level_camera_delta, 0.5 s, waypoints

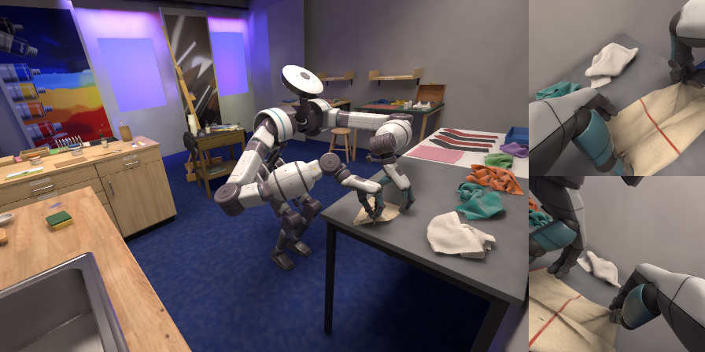R 379 541 786, 24 93 -27, 71 -35 -61, 0, tips 21 46 154, 30 62 155, 6 59 154. L 496 573 919, -16 97 18, -67 -24 70, 100, tips 21 2 153, 30 -119 154, 6 -117 155. Base. Camera 1407, -3 41 91, 100 8 0

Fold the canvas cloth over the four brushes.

R501512499504500504500t503521493i499487496m501496498 L501502500500500500502t501500500i500501500m500497500
